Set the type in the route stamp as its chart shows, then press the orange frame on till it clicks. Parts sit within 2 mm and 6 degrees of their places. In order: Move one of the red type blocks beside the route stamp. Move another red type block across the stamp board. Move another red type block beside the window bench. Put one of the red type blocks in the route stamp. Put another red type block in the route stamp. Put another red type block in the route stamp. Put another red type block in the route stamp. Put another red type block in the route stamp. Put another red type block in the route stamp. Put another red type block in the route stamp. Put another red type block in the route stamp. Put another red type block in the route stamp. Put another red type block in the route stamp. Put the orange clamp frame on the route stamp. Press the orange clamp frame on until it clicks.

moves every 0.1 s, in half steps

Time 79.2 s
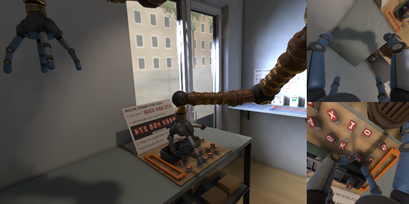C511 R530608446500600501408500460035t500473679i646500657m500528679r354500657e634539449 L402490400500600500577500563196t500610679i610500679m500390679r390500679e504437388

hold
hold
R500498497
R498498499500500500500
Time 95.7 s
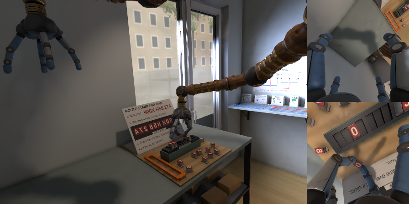C511 R539605501492599489420500559024t500479679i640500662m500522679r361500664e635517462 L402490400500600500577500563196t500610679i610500679m500390679r390500679e504436388

R537432432500548500500
R539438426498550499500e572504482
R536452430497546500500i499500501e560506481
R531470440497540500500e545512481
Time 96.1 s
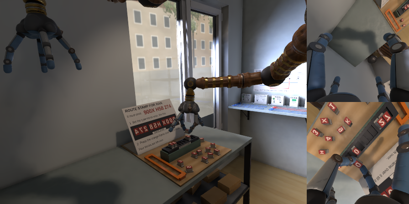C511 R547593487488599493446499584024t500479679i640500662m500522679r358500661e652518457 L402490400500600500577500563196t500610679i610500679m500390679r390500679e504436387

R520498460498526499500
R509518479498512499500
R502528491
R499528494
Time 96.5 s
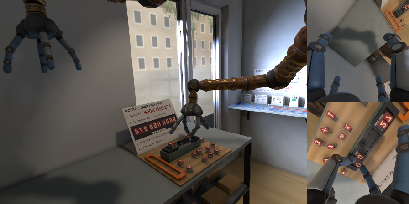C511 R548597483488599494453500588024t500478679i639500663m500522679r358500661e657522454 L402490400500600500577500563196t500610679i610500679m500390679r390500679e504437387

R501516496498500499500
R501504496
hold
hold
hold
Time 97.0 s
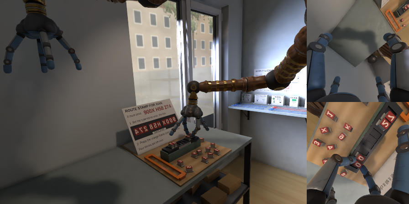C511 R549598483488599493453500589024t500479679i639500663m500522679r358500661e656523454 L402490400500600500577500563196t500610679i610500679m500390679r390500679e504437388

hold
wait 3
R501500496502494501500
R502502497502490501500
R501502498
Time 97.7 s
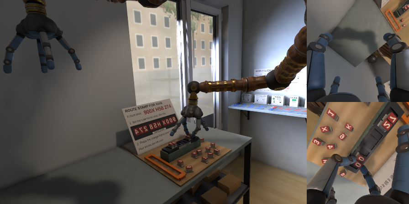C511 R549599483488599493450500587024t500478679i639500663m500522679r358500661e656523454 L402490400500600500577500563196t500610679i610500679m500390679r390500679e504437387

R500500497
R498502496
R500504497
R500504497
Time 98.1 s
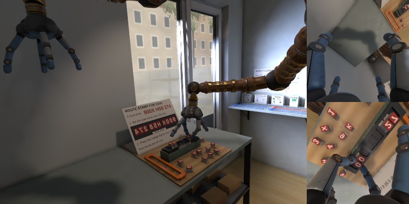C511 R549600483488599493450500586024t500479679i639500663m500522679r358500661e656523454 L402490400500600500577500563196t500610679i610500679m500390679r390500679e504437387

R500504497
R500504497
hold
hold
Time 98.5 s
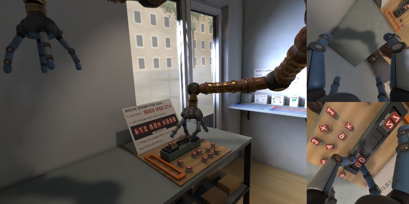C511 R549601483488599493450500586024t500479679i639500663m500522679r358500661e656524453 L402490400500600500577500563196t500610679i610500679m500390679r390500679e504437387

hold
Rt500501500m500499500
Rt500501500m500499500
Rt500499500m500501500
Rt500498500m500502500
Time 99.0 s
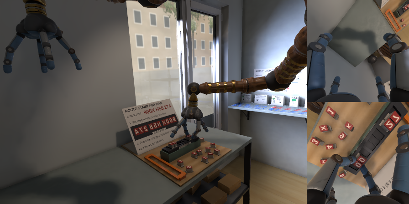C511 R549601483488599493450500586024t500478679i639500663m500523679r358500661e656524453 L402490400500600500577500563196t500610679i610500679m500390679r390500679e504437387

Rt500497500m500502500
hold
Ri503500497r498500498
Ri505500496m500501500r497500497
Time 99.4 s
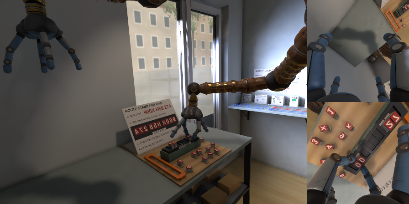C511 R549601483488599493450500586029t500475679i640500663m500524679r358500661e656524453 L402490400500600500577500563196t500610679i610500679m500390679r390500679e504437387

R500490497t500498500i505500496m500502500
R500472497r495500496
R504466485501500498500t500502499i501500499m500497499r496500496e501482508
R508472466505502496500i498500502r498500498e510488503
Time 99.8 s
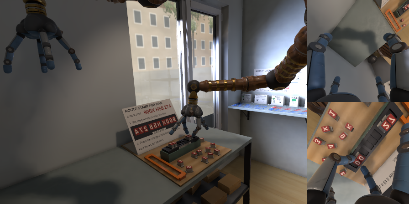C511 R549597482488599494450500586031t500474679i645500659m500525679r356500659e657522454 L402490400500600500577500563196t500610679i610500679m500390679r390500679e504436388

R515490444508506496500t500501500i501500499m500499500r498500498e515502494
R521508423510508493500t500501500i499500501m500499500r501500501
R521526413512508491500i501500499m500499501r499500499
R519542416512510491500i502500498m500498499r501500500
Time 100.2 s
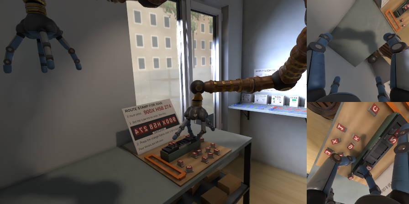C511 R553598468492600502454495589027t500477678i643500660m500523679r356500659e662524451 L402490400500600500577500563196t500610679i610500679m500390679r390500679e504437387

R516546434510508493500t500501500i501500499r502500502
R510542460i502500498m500498499r499500499e496518489
R505528481502500497500i501500499r501500501
R500512493501500498500i501500499r503500502
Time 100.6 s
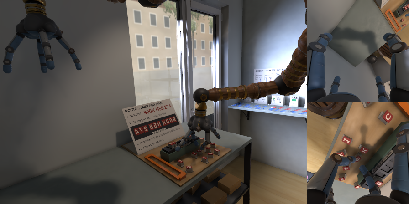C511 R556607458496600508457491590024t500477678i642500661m500521678r356500659e662529447 L402490400500600500577500563196t500610679i610500679m500390679r390500679e504437387

Ri501500499r503500503
Ri501500499r503500503
Ri505500496m500502501r496500497
R500506497i505500496
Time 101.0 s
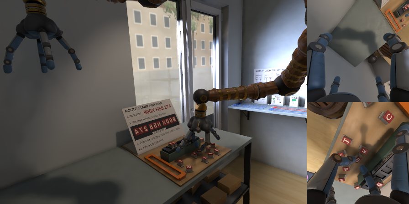C511 R555608458496600508457491590023t500477678i641500662m500521678r358500661e662529447 L402490400500600500577500563196t500610679i610500679m500390679r390500679e504437388

R500520497500502500500
R501528496i503500497
R501526496i502500498
R500518497t500504500m500496500
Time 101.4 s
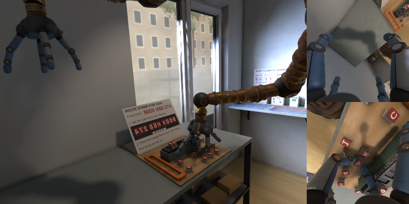C511 R556613458496600507458492590025t500477678i645500658m500522678r354500658e662532446 L402490400500600500577500563196t500610679i610500679m500390679r390500679e504437388

R500508497
Rt500504500m500495500
Rt500504500m500495500
Rt500504500m500495500
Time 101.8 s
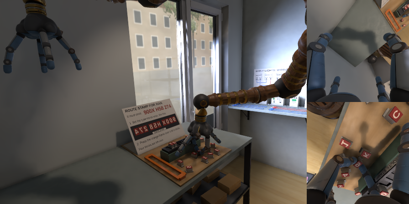C511 R555614458496600508458492590016t500482679i646500658m500518679r354500658e662532445 L402490400500600500577500563196t500610679i610500679m500390679r390500679e504437388

Rt500501500m500498499
Rt500500499i497500502m500498498r501500501
Ri496500504r502500502
R500486493500494500500t500501499i496500504r503500502
